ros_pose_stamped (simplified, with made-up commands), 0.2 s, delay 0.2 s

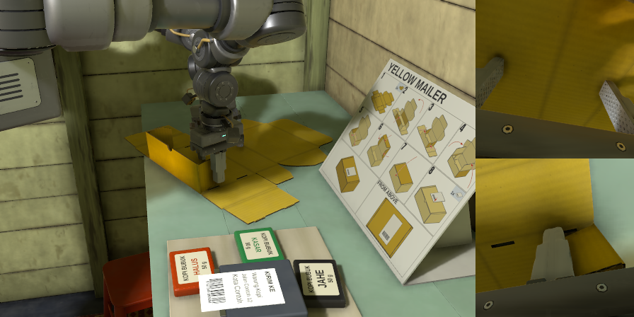R 475 -91 32, 0 0 -100, -100 1 0, 0. L 586 51 17, 0 -26 -97, 100 -1 0, 110. Base. Camera -113 -911 571, 55 71 -44, 78 -62 -1
right_pose: {position: {x: 0.4747, y: -0.0908, z: 0.0323}, orientation: {x: 0.704, y: -0.710, z: 0.003, w: 0.001}}
right_gripper: {position: 0.0000}
left_pose: {position: {x: 0.5862, y: 0.0507, z: 0.0167}, orientation: {x: 0.705, y: 0.698, z: -0.092, w: 0.091}}
left_gripper: {position: 0.1095}
base: {forward: 0.0000, left: 0.0000, turn_left: 0.000}

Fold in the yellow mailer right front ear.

right_pose: {position: {x: 0.4649, y: -0.0487, z: 0.0308}, orientation: {x: 0.787, y: -0.618, z: 0.001, w: 0.000}}
left_pose: {position: {x: 0.5855, y: 0.0512, z: -0.0001}, orientation: {x: 0.708, y: 0.694, z: -0.092, w: 0.090}}
left_gripper: {position: 0.1097}
